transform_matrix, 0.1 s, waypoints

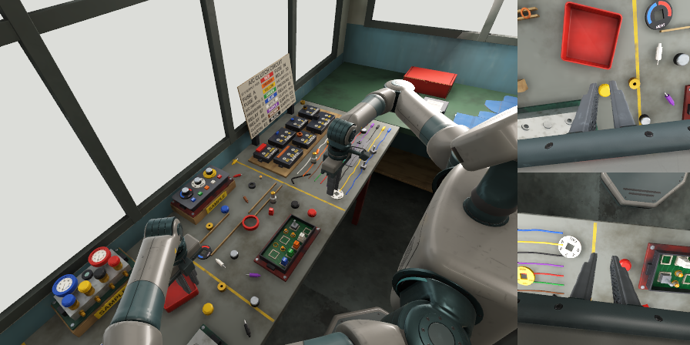R 422 -233 114, 0 1 -100, 5 100 1, 24. L 599 327 114, 0 0 -100, 0 -100 0, 20. Camera 166 483 907, 47 -56 -69, -81 -59 -7
right matrix: -0.999 0.054 -0.002 0.422 0.054 0.999 0.005 -0.233 0.002 0.005 -1.000 0.114; gripper: 0.024
left matrix: 1.000 -0.003 0.001 0.599 -0.003 -1.000 -0.004 0.327 0.001 0.004 -1.000 0.114; gripper: 0.020

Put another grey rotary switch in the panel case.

right matrix: -1.000 0.012 0.001 0.413 0.012 1.000 0.000 -0.371 -0.001 0.000 -1.000 0.114
left matrix: 1.000 -0.012 0.002 0.598 -0.012 -1.000 0.003 0.326 0.002 -0.003 -1.000 0.114
